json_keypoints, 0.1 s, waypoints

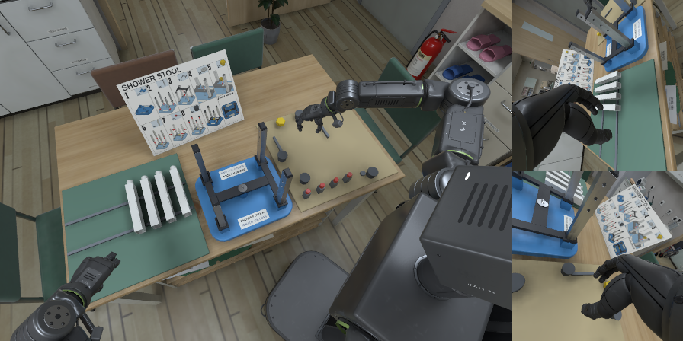R 459 -358 915, -10 -4 -99, 93 36 -11, 47, tips 13 10 104, 20 70 105, 5 69 105, -8 34 56, -18 33 51. L 579 388 992, 33 11 -94, -28 96 1, 35, tips 13 -16 105, 20 -63 106, 5 -63 106, -8 -34 56, -18 -33 50. Base. Camera 254 223 1683, 28 -37 -88, -78 -63 2
{"right": {"points": [470.9, -353.3, 1034.4, 428.0, -370.1, 918.6, 490.3, -346.0, 911.5], "thumb": [12.6, 9.7, 104.4], "index": [19.9, 69.6, 105.4], "middle": [5.0, 69.4, 105.3], "ring": [-8.5, 33.7, 55.8], "little": [-18.2, 32.9, 50.5]}, "left": {"points": [539.5, 374.7, 1104.3, 571.6, 414.3, 992.3, 587.1, 361.9, 991.5], "thumb": [12.8, -15.6, 104.8], "index": [20.4, -62.7, 105.5], "middle": [5.2, -63.0, 105.9], "ring": [-8.1, -34.1, 55.5], "little": [-18.0, -32.9, 50.1]}, "base": [0.0, 0.0, 0.000]}

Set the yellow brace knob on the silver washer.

{"right": {"points": [565.1, -412.9, 993.0, 520.6, -427.0, 877.6, 583.5, -406.7, 870.0], "thumb": [12.6, 9.6, 104.4], "index": [19.8, 69.3, 105.3], "middle": [5.0, 69.2, 105.3], "ring": [-8.6, 33.5, 55.3], "little": [-18.0, 32.9, 50.6]}, "left": {"points": [539.6, 375.2, 1103.8, 571.8, 415.0, 991.9, 587.4, 362.4, 991.1], "thumb": [12.8, -15.7, 104.7], "ring": [-8.1, -34.2, 55.3], "little": [-17.8, -33.0, 49.3]}}
